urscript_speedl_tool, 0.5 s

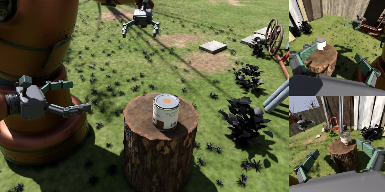R -199 419 600, 79 22 57, 58 3 -81, 138. L -17 374 1042, -12 33 -94, -98 10 16, 138. Camera 1050, 1 57 82, 100 -2 0

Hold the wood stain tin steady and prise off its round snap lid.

speedl(in_tool([-0.032, 0.048, 0.157, -0.07, -0.14, 0.00]), a=5) # right
rq_move(0) # right
speedl(in_tool([0.033, -0.133, 0.167, -0.11, -0.45, -0.01]), a=5) # left
rq_move(0) # left
